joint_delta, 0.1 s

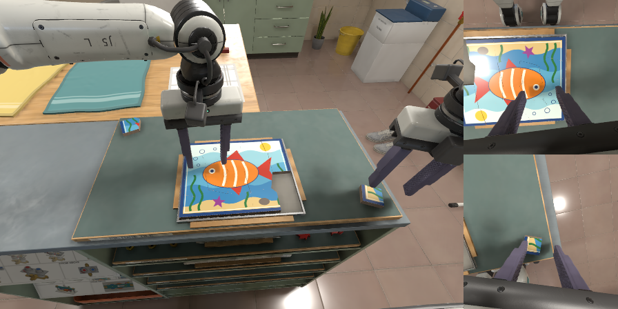R joints 114 80 -109 125 -84 91 66, 347 -347 69, 0 0 -100, -36 -93 0, 55. L joints 102 14 -99 92 -79 86 -99, 442 24 69, 0 4 -100, -9 99 4, 62. Torso joints 353. Base. Head -5 50. Camera 146 -6 437, 64 -5 -77, -8 -100 0

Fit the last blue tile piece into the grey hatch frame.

R499493501502502498508500 L502559483466502497426500 B500500500 E499499
